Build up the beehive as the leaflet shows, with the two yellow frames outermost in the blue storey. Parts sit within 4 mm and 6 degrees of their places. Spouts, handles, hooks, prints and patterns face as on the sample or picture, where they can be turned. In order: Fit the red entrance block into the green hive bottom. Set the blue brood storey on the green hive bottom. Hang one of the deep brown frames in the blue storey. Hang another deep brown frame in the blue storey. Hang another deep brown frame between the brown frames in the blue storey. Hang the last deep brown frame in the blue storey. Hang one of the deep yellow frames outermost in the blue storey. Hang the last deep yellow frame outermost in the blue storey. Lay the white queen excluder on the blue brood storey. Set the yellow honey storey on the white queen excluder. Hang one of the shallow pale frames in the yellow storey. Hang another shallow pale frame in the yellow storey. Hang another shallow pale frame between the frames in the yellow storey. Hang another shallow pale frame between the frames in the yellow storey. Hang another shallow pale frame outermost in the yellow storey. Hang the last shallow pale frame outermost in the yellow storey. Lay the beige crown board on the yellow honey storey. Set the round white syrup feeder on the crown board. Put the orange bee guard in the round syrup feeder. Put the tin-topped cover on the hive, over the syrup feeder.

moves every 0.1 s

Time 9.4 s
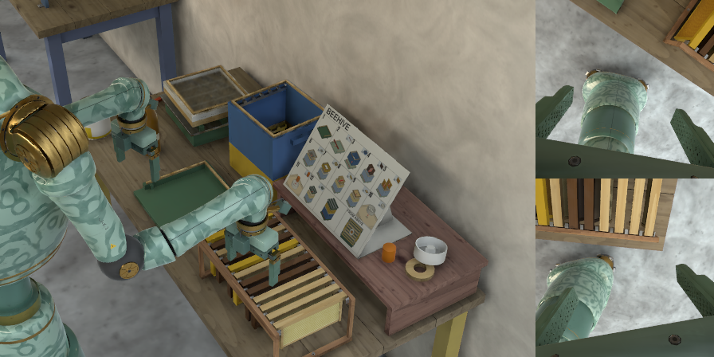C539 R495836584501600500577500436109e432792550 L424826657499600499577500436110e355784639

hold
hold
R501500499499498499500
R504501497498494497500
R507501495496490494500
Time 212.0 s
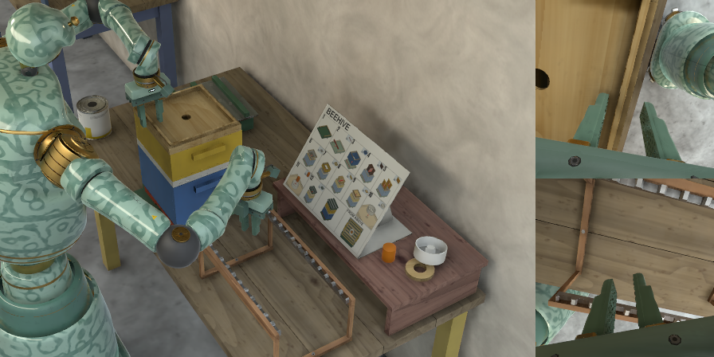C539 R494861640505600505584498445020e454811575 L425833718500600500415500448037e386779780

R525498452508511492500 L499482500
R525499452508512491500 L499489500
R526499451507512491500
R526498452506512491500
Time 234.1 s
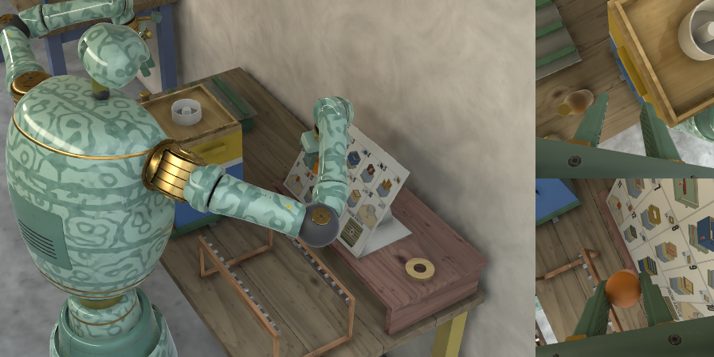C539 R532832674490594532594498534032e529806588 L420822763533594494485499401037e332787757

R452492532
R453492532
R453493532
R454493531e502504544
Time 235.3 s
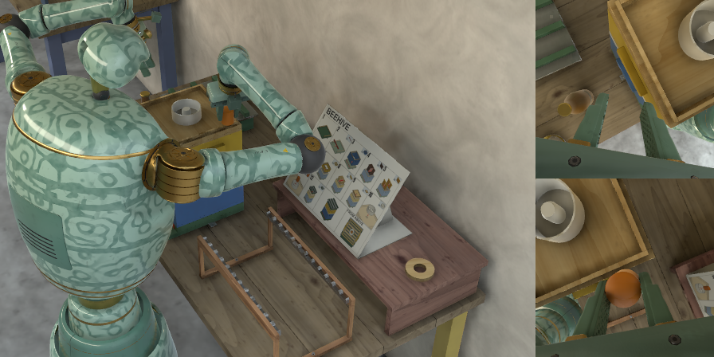C539 R474823714490594532594499534032e525803645 L420822763533594494485499401037e332786757

R453493531e473490546
R453492531e470490543
R455492530e467490540
R458493529e467491535
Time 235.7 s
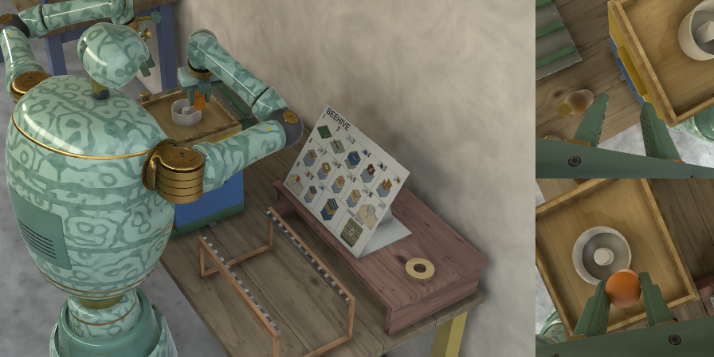C539 R455820727490594532594499535032e512798663 L420822763533594494485499401037e332786757

R467495522e473494526
R479496515e482497516
R491498507
R497499502
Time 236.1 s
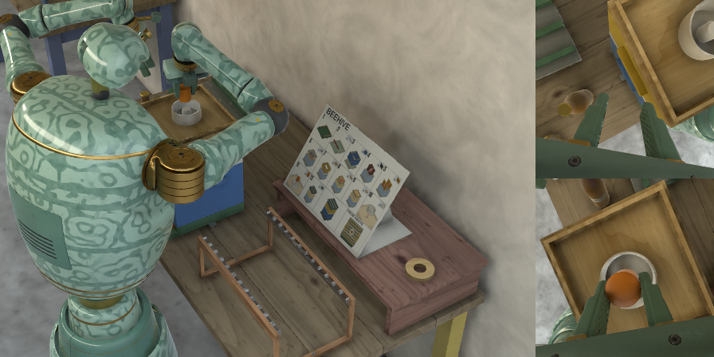C539 R447819732489594533594499535032e504796671 L420822763533594494485499401037e332787757

hold
R500499499
R500500499
R501506499
R502512499499501499500
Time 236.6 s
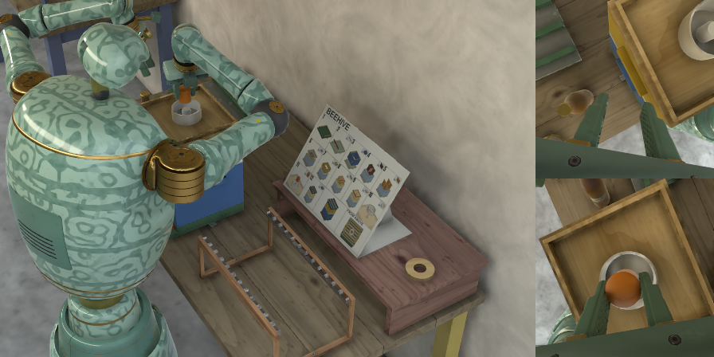C539 R447821732489594533594499534032e504797671 L420822763534594494485499401037e331786757

R501516499
R500518499
R500519499
R501517499
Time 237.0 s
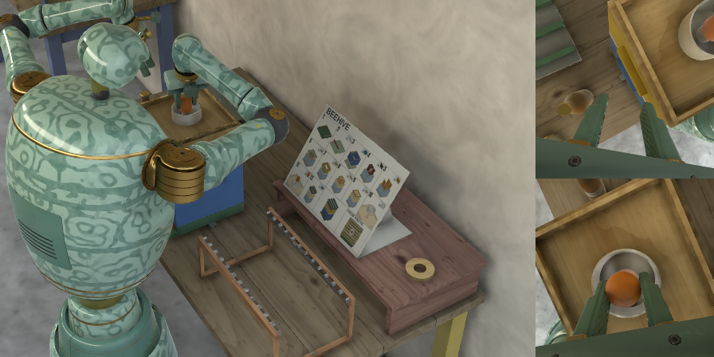C539 R448828732490594532594499534032e504802670 L420822763534594494485499401037e331787757

R500515499e498516497
R500512500
R499507499
hold
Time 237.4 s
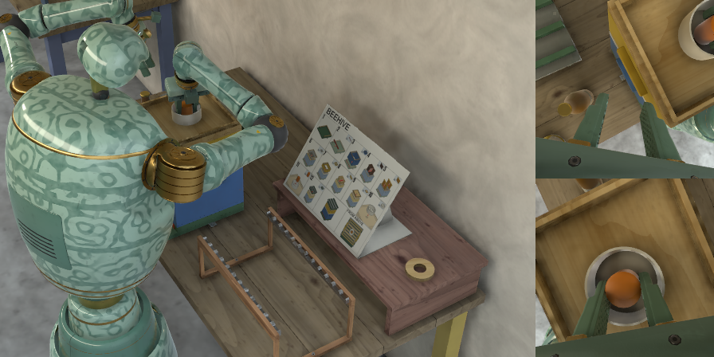C539 R448833732490594532594499534032e504807669 L420822763534594494485499401037e331786757

hold
R500499500
R500499500500500500513
hold
hold
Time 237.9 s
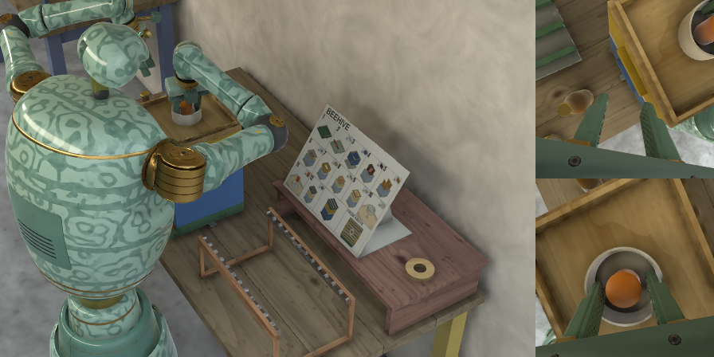C539 R448832732490594532594499534045e504807669 L420822763534594494485499401037e331786757

hold
R500498499 L500499500
R500493499 L502499502500502500500
R500486499 L505500506501504501500
R500475500 L508500511501507502500
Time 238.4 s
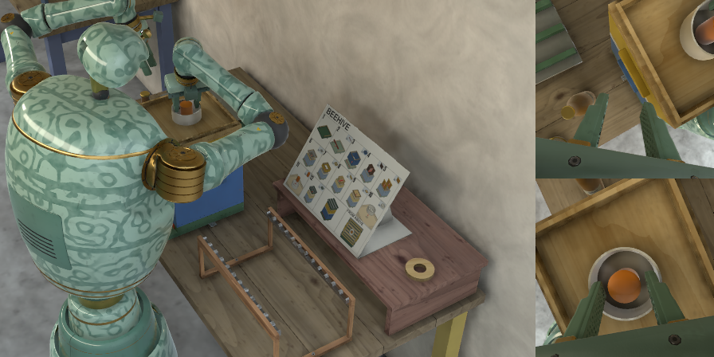C539 R448829732490594532594499534045e504804670 L421822765532594493481500402037e333786758

R499467500 L511500515501509502500
R499470499 L510500513501508502500
R500479499 L506500509501505501500
R500489499 L503499504
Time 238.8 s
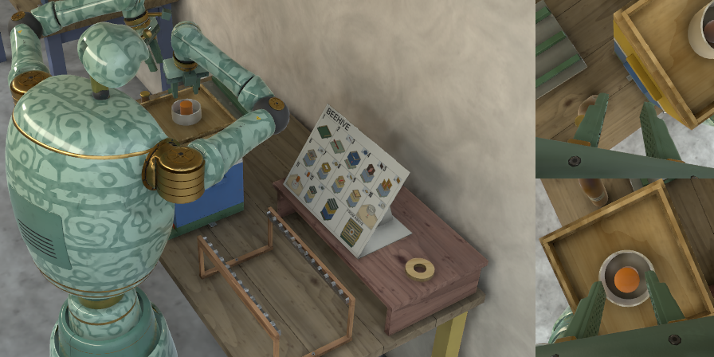C539 R448818732490594532594499534045e504794671 L425822769529595491472500404037e339786760

L501499501
hold
hold
B501502498
B502509494
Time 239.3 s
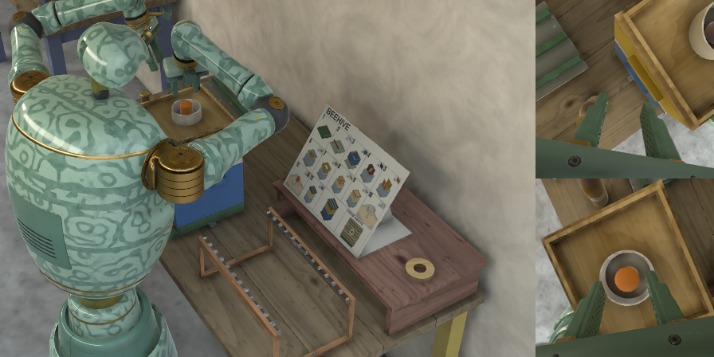C539 R448817732490594532594499533045e504794671 L425822770530595491472500404037e340786760

B504520488
B507530481
B510539475
B512547469
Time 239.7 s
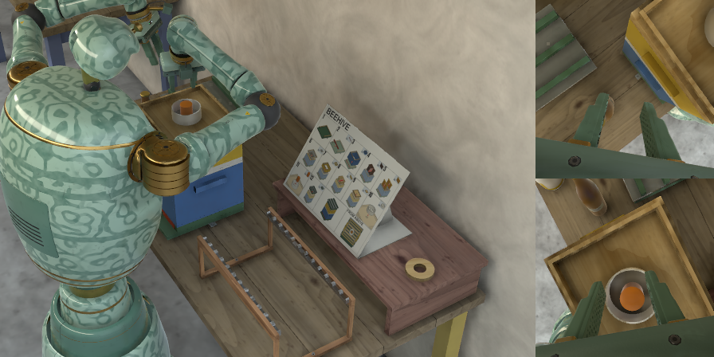C539 R445818739492594533596499528045e499794675 L425822779529595490466500406037e339786772

B513554465
B514559462
B515562460
B516564458
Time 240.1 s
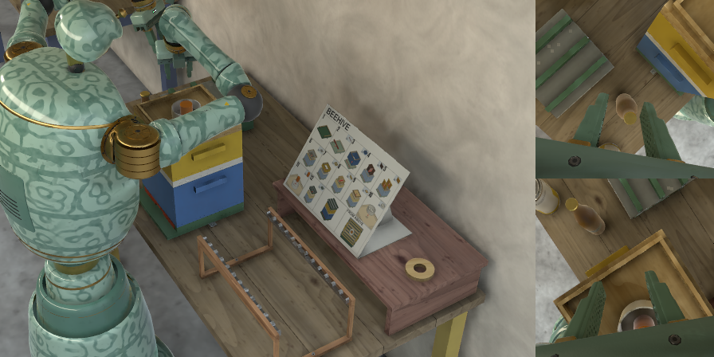C539 R442818754496594533599499517045e488794683 L426822795528595486456500410037e340786797

B517563459
B516561461
B514556464
R500499499 B512550467
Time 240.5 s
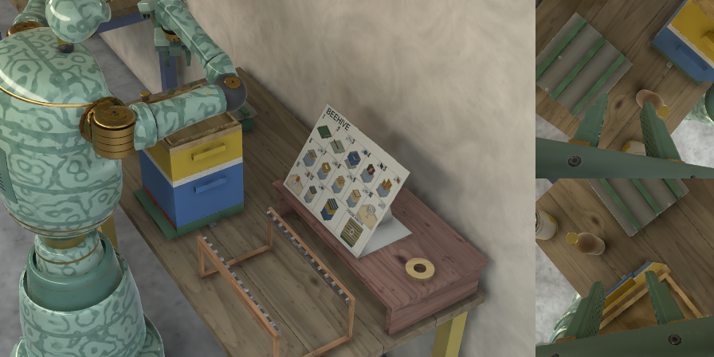C539 R440818769499594533600499506045e478794693 L429822812526595483446500416037e344786824

B511543472
B509535477
B506526484
B503515490
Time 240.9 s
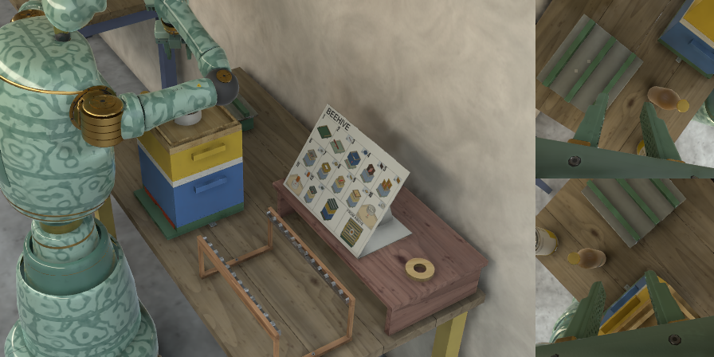C539 R440818777501594533600499500045e473794700 L432822821525595481441500419037e348786840

hold
hold
hold
hold
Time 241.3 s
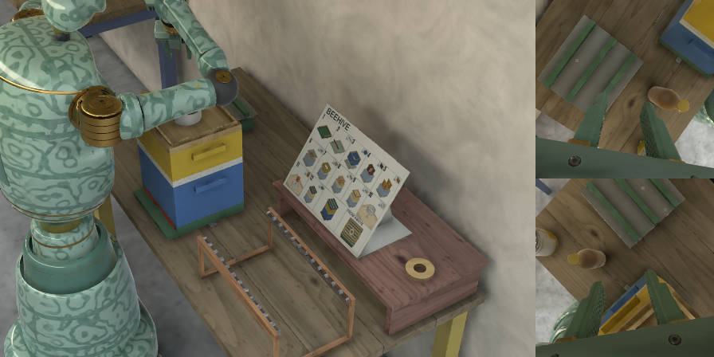C539 R440817777502594534600499499045e473794701 L432822820525595482441500420037e349786841

hold
hold
hold
R504499493500499500500 L502507501500502500504
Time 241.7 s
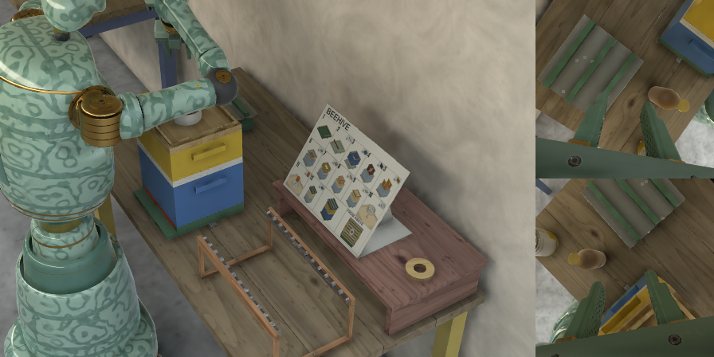C539 R440817777501594534600499499045e473794701 L432822820525595482440500420037e349786841

R510500485500497500500 L505517504501503501500
R519500473500495500500 L511531507501506501500
R526500463500493500500 L515542509501509502500
R529499457500492500500e517512455 L517549511502510502500
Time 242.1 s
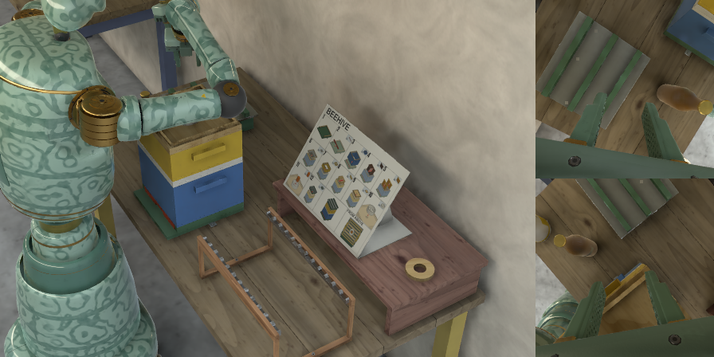C539 R449817765499594534600498507045e478795690 L437836824520596480432499426041e353792840

R530500454500492500500e514513452 L518551512502510502500
R531500454500492500500e511511450 L518552512502510501500
R531500454499492500500e508509450 L518552512502511501500
R531500454499491500500e505508451 L517552512503511501500
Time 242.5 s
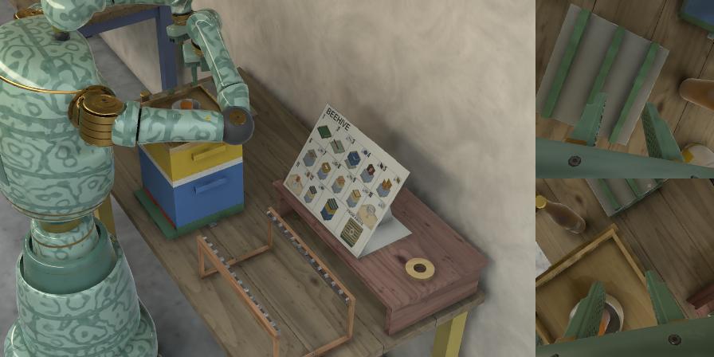C539 R462818746495594534598498519045e483801669 L445858829515597479422499438041e363802838

R532501454499491500500e502508450 L518552512503510501500
R532504454500492500500e497510452 L518551512503510501500
R531508454500492500500e494511453 L517547511503509501500
R529514455499492500500e491514456 L512537509502507500500
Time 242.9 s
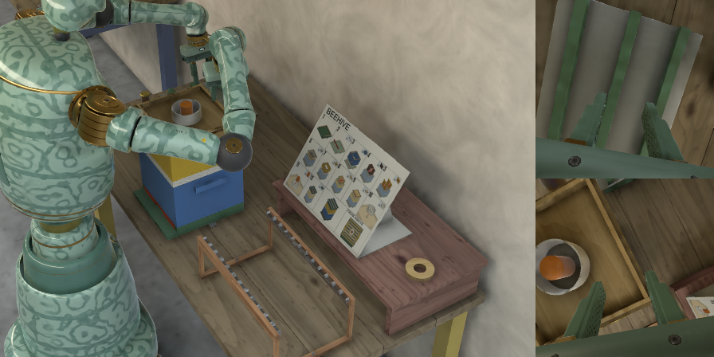C539 R475820727491594533595498531045e482805649 L452879833510598480414498449041e375812831

R528520457499492500500 L508524506502505500500
R526526461500493500500 L504510504
R525532463500493500500 L501503501
R523537466499494500500 L500500500
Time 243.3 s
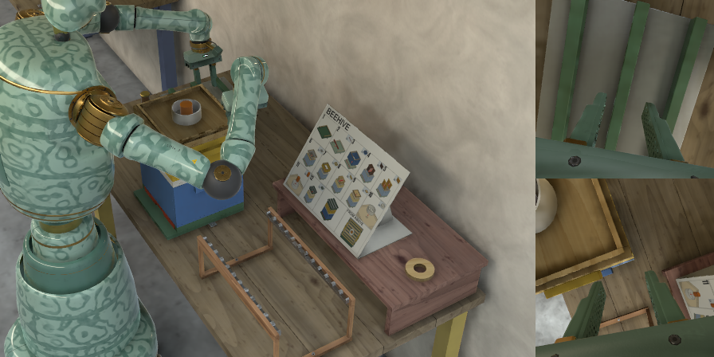C539 R486832711487594532591498541045e476812633 L453883834509598481412499452041e379815828

R521540468499495500500e481523477
R520541470500495500500
R520541470500495500500
R520540471499495499500
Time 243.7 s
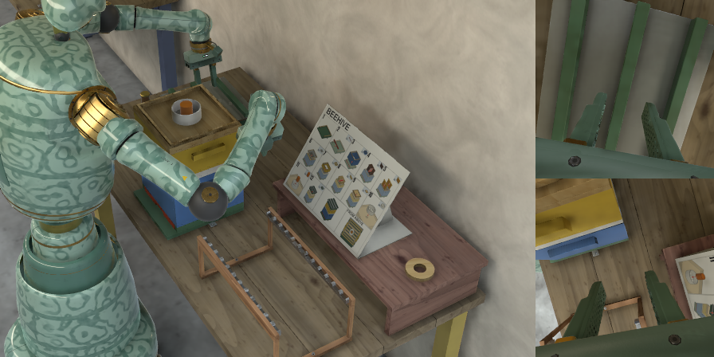C539 R495849698484594531588499547045e468821624 L453883834510598482412499452041e379815828

R518538472499495499500
R514529479500496499500e488514495
R509519486500497500500
R504509494
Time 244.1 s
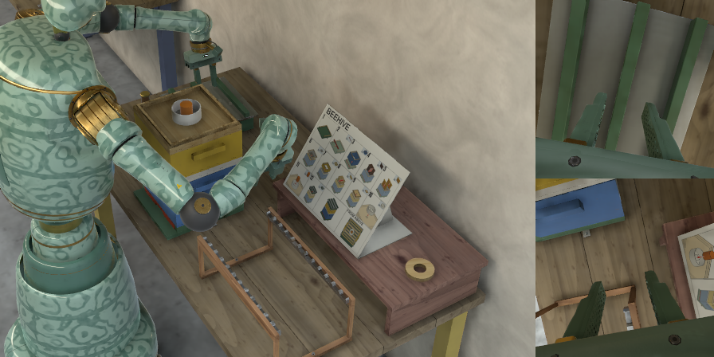C539 R500860690482594530585499552045e463827621 L453883834510598482412499452041e379815828

hold
hold
hold
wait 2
L500499501
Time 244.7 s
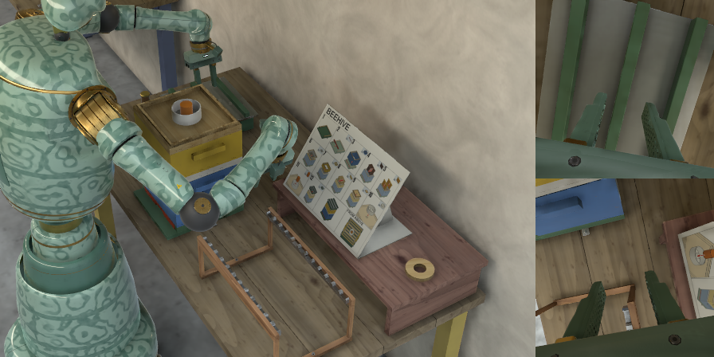C539 R500860690483594530585499552045e463827621 L453883835509598482412499452041e379815828

hold
hold
hold
L499508500
L499517500
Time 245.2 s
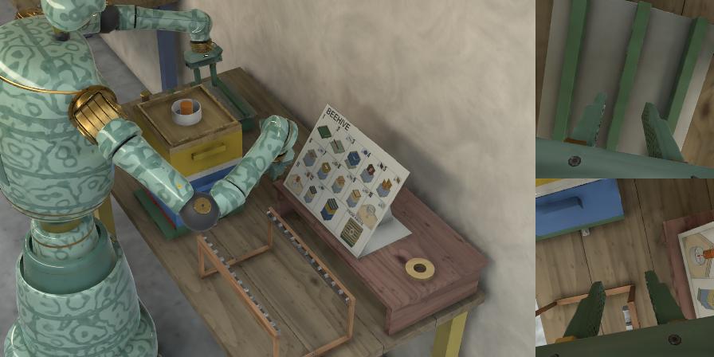C539 R500860690483594530585499552045e463827621 L453884835510598482412499452041e379815827

L500526500
L500529501
L499526501
L499519500
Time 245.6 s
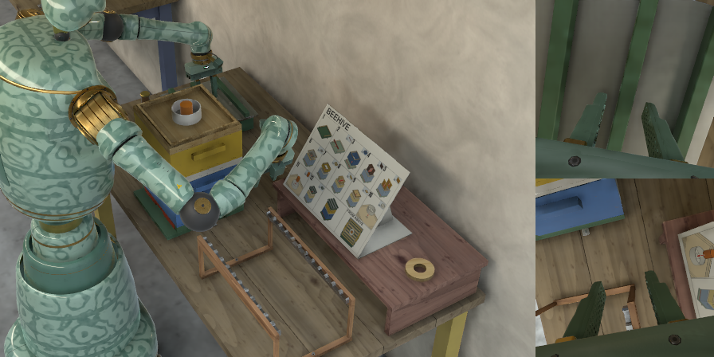C539 R500860690483594529585499552045e463827621 L453895835509598481412499452041e382821823

L500510500
hold
hold
L500499499500500500460
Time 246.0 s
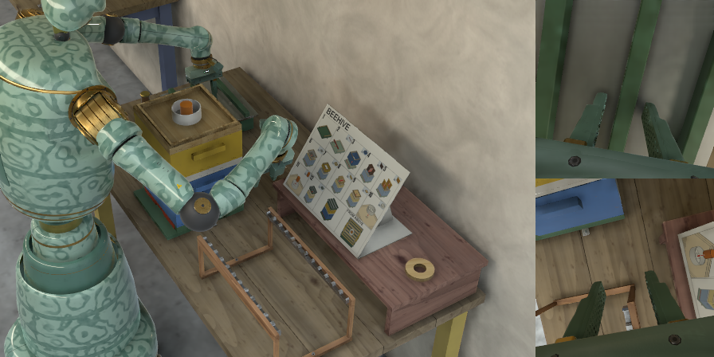C539 R500860690483594530585499552045e463827621 L453898835509598482412499452041e383822822

hold
hold
hold
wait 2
L500491500
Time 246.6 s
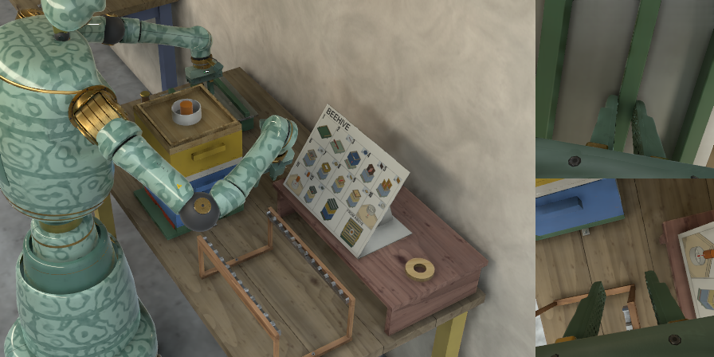C539 R500860690483594530585499552045e463827621 L453898835509598481412499452017e383822822

L500481500
L500464500
R499499499 L499451499
L499443499e489473517
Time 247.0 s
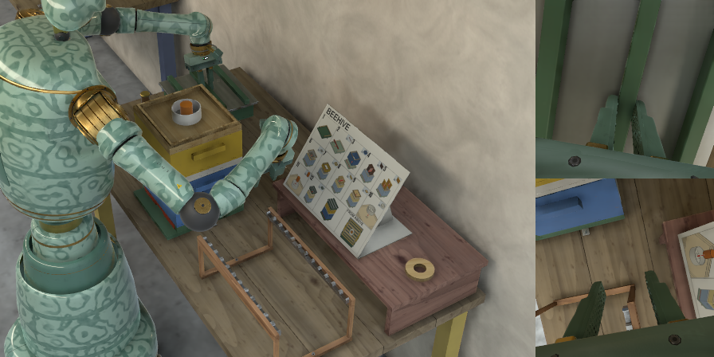C539 R500860690483594530585499552045e463827621 L453883835509598482413499451017e379817827

L500442497e491471515
L500442495e493472512
L499443493e494473510
L499442490
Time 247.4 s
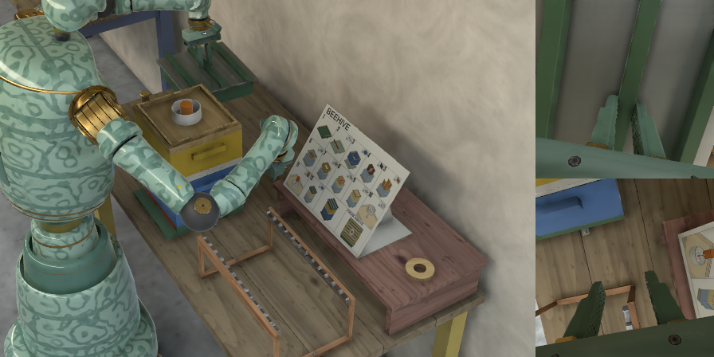C539 R500860690483594530585499552045e463827621 L453863833509598482413499452017e376805832

L499443486
L499446480
L498448474
L498450470
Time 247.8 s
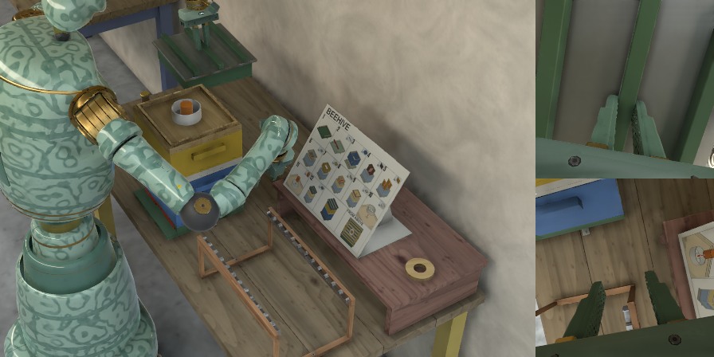C539 R500860690483594529585499552045e463827621 L453838824509598482413499451017e375794834

L498451468
L498452467
L497452466
L497452466500499499500
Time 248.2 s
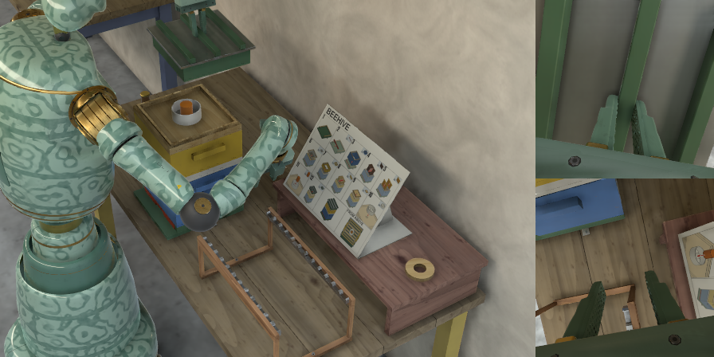C539 R500860690483594529585499552045e463827621 L452819811509598482413499451017e377783833

L498452466
L498456463499500500500
L497460458
L497466453500500500500
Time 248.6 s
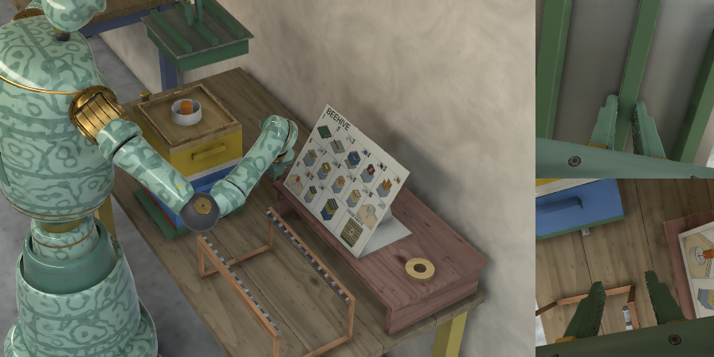C539 R500860690483594529585499552045e463827621 L451802795510598482413499450017e380771830

L496472450
L496481447500499500500
L496488446
L496493445
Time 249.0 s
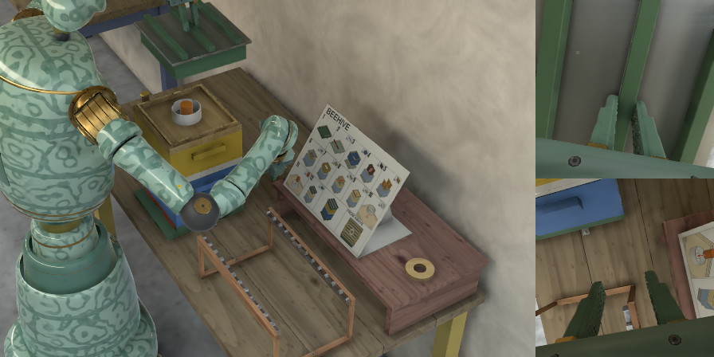C539 R500860690483594529585499552045e463827621 L450796773510598482414500449017e386762823

L496497444499500499500
L496500444
L496503444499500500500
L496508445
